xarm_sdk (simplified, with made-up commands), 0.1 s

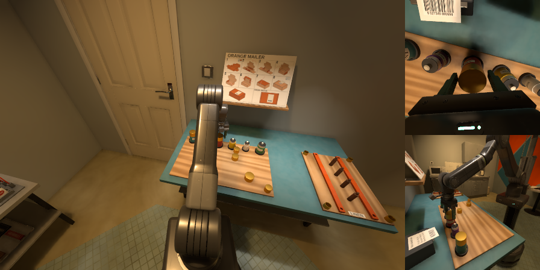R 711 -157 845, 0 0 -100, 7 -100 0, 71. Base. Camera -82 -4 1540, 76 -3 -65, -4 -100 0
arm.set_servo_cartesian([711.4, -157.2, 844.6, -179.9, -0.1, 4.1])
arm.set_gripper_position(547)
base.move(0.0, 0.0, 0.0)

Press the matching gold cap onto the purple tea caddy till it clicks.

arm.set_servo_cartesian([711.4, -157.5, 859.6, -179.9, -0.1, 4.1])
